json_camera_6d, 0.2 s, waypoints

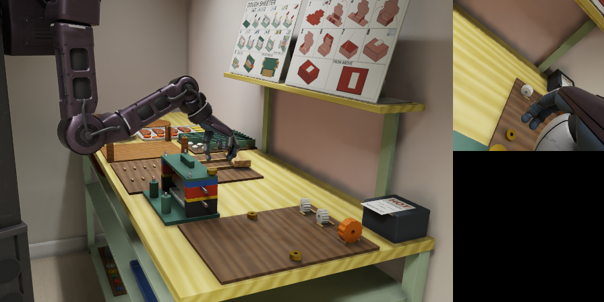R -19 14 1134, -3 97 26, 98 -3 21, 41, tips 13 13 104, 20 66 105, 6 67 105, -8 33 56, -18 33 49. Base. Camera 486, 3 -96 -26
{"arm": {"position": [-0.019, 0.014, 1.134], "rotation": [-0.213, -0.260, 0.942, 0.977, -0.032, 0.212], "gripper": 0.041, "thumb": [0.013, 0.013, 0.104], "index": [0.020, 0.066, 0.105], "middle": [0.006, 0.067, 0.105], "ring": [-0.008, 0.033, 0.056], "little": [-0.018, 0.033, 0.049]}, "base": [0.000, 0.000, 0.000]}

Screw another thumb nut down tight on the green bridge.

{"arm": {"position": [-0.001, 0.026, 1.132], "rotation": [-0.372, -0.253, 0.893, 0.928, -0.074, 0.366], "gripper": 0.042, "thumb": [0.013, 0.013, 0.104], "index": [0.020, 0.066, 0.105], "middle": [0.006, 0.067, 0.105], "ring": [-0.008, 0.033, 0.056], "little": [-0.018, 0.033, 0.049]}, "base": [0.000, 0.000, 0.000]}
